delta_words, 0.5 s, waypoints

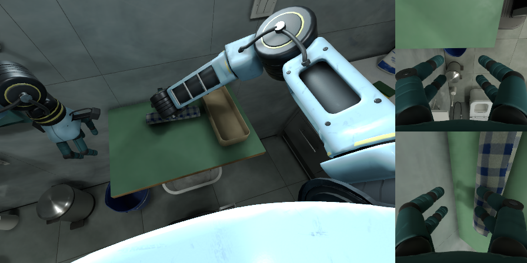R -118 522 450, -14 74 65, 16 67 -73, 49, tips 18 -34 132, 19 31 132, -19 31 131, -19 -32 132. L -317 432 220, 0 100 0, 27 0 -96, 52, tips 19 34 131, 19 -34 131, -19 -34 131, -19 34 131. Base. Camera 1453, 0 86 52, 100 0 0

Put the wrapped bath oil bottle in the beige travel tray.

R right 2 down 8 near 9 tipnear 36 cw 1 tipright 7 open 14t500494500i500508500m500508500r500492500 L right 0 close 1t500500500i500500500m500499500r500500500 B500500500
